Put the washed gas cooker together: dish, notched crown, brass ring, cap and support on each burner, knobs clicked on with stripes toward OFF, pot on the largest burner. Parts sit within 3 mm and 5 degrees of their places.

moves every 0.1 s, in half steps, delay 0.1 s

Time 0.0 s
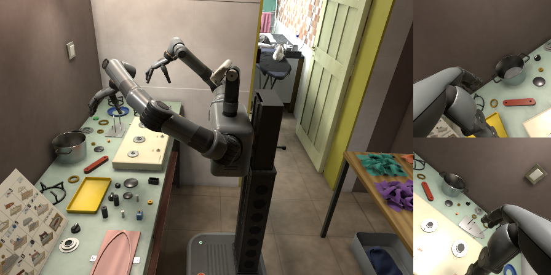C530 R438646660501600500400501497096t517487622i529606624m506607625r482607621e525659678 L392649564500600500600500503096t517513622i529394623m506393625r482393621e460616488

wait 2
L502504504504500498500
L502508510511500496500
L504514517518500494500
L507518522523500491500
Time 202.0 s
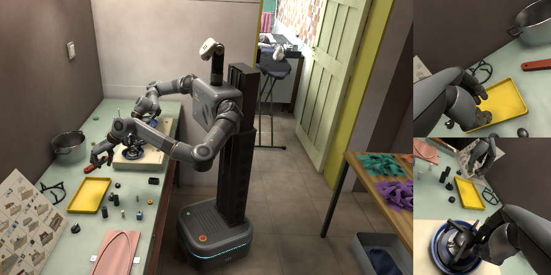C530 R408708589498599488433490426009t517534623i525560625m506559624r487542557e425676703 L393695527500600500598500519022t516472623i525434625m506434624r487460566e502671507

Ri500502500r500498506
R500498500r500499505
R500484500r500500504e494486500
R497466500
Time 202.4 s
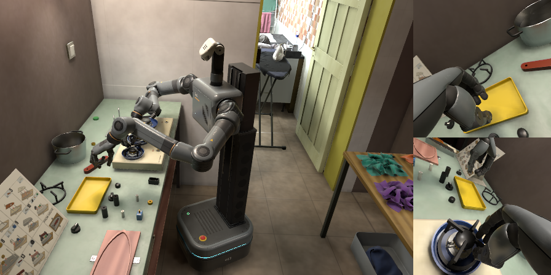C530 R408708589498599488433490426016t517530623i525563625m506563624r487540565e425676703 L393695527500600500598500519022t516472623i525434625m506434624r487460566e502671507

R484452507
R464446517502502501500t500497501i500504500m500504501
R437460531t500491501i501509500m500510501
R414478542503502500500t500486500i501514500m500515500
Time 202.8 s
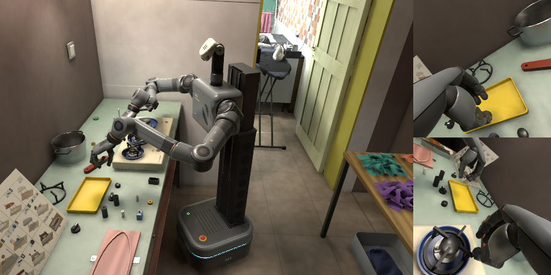C530 R402698592497599489432490427019t517529623i525565625m506564625r487540566e424670704 L393695527500600500598500519022t516472623i525434625m506434624r487460566e502671507

R403492549503504500500t500488500i501512500
R403496549503504500500t500492500
R405500550503504500500
R408498553503504500500m500501500
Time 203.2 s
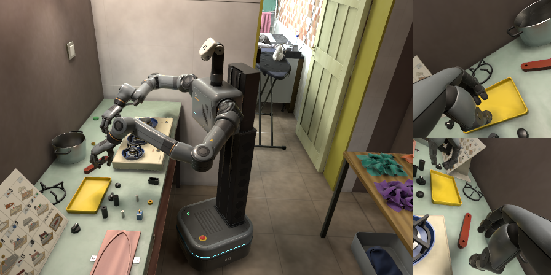C530 R381696602497600491431492428046t517516624i526578625m506578625r487540566e426664710 L393695528500600500598500519022t516472623i525434625m506434624r487460566e502671507

R408500556503504500500e505480512
R407498557503504500500
R408498558504504501500
R411500561504504501500
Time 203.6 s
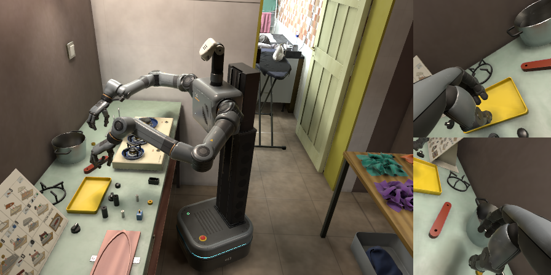C530 R361696615498600493429494430047t517515624i526578625m506578625r487540566e426660712 L393695528500600500598500519022t516472623i525434625m506434624r487460566e502671507

R413502562503504500500
R414504564503504500500
R416514565504504501500
R420526563504504501500
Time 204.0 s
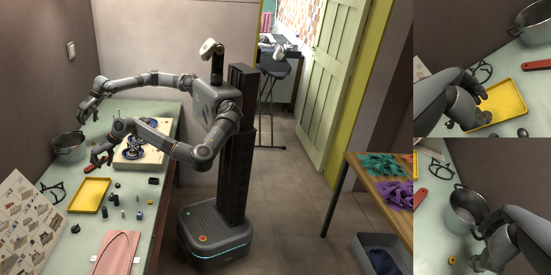C530 R342697629498600496427496432047t517515624i526578625m506578625r487540566e425660710 L393695527500600500598500519022t516472623i525434625m506434624r487460566e502671507

R427544561503504500500
R438560555503504500500
R454570542
R469570527
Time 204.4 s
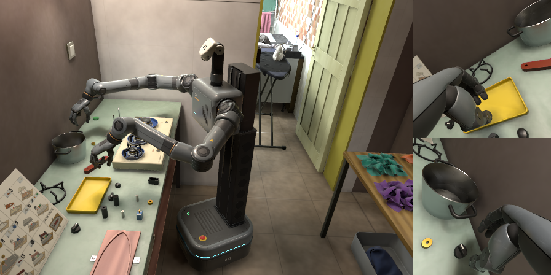C530 R327708641499600498425498434047t517515624i526578625m506578625r487540566e422663705 L393695527500600500598500519022t516472623i525434625m506434624r487460566e502671507

R486558514e499514492
R496538505
R500516500
hold
